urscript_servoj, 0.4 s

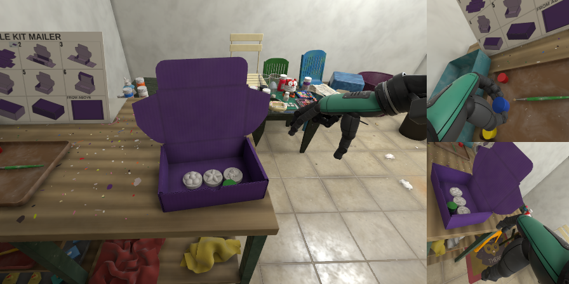R joints 48 57 -13 110 84 -78 -16, 534 -240 928, 8 12 -99, 67 73 14, 88, tips 15 -5 124, 24 98 126, 6 98 125, -10 40 66, -22 39 60. L joints 48 84 -27 89 63 -65 37, 549 575 884, 1 1 -100, -85 -53 -1, 28, tips 15 -25 124, 23 -67 125, 6 -69 125, -10 -41 59, -21 -41 53. Torso joints 157. Base. Head -2 26. Camera 198 -2 1206, 77 -3 -64, -3 -100 1
servoj([0.8342, 0.9889, -0.2250, 1.9278, 1.4741, -1.3694, -0.2792]) # right
rq_move(20) # right
set_thumb([0.015, -0.005, 0.124]) # right
set_index([0.024, 0.098, 0.126]) # right
set_middle([0.006, 0.098, 0.125]) # right
set_ring([-0.010, 0.040, 0.066]) # right
set_little([-0.022, 0.039, 0.060]) # right
servoj([0.8312, 1.4725, -0.4759, 1.5520, 1.1066, -1.1419, 0.6420]) # left
rq_move(180) # left
set_thumb([0.015, -0.025, 0.124]) # left
set_index([0.023, -0.067, 0.125]) # left
set_middle([0.006, -0.069, 0.125]) # left
set_ring([-0.010, -0.041, 0.059]) # left
set_little([-0.021, -0.041, 0.053]) # left
set_torso([0.157])
set_base([0.000, 0.000, 0.0000])
set_head([-0.0279, 0.4487])

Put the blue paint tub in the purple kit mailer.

servoj([0.8336, 0.9894, -0.2243, 1.9286, 1.4743, -1.3691, -0.2789]) # right
rq_move(21) # right
set_thumb([0.015, -0.005, 0.125]) # right
set_ring([-0.010, 0.040, 0.065]) # right
set_little([-0.021, 0.039, 0.059]) # right
servoj([0.7897, 1.5967, -0.4582, 1.8330, 1.3429, -1.0540, 0.4567]) # left
rq_move(219) # left
set_thumb([0.015, -0.032, 0.123]) # left
set_index([0.023, -0.064, 0.125]) # left
set_middle([0.006, -0.065, 0.123]) # left
set_ring([-0.011, -0.042, 0.057]) # left
set_little([-0.022, -0.042, 0.051]) # left
set_base([0.000, 0.000, -0.0001])
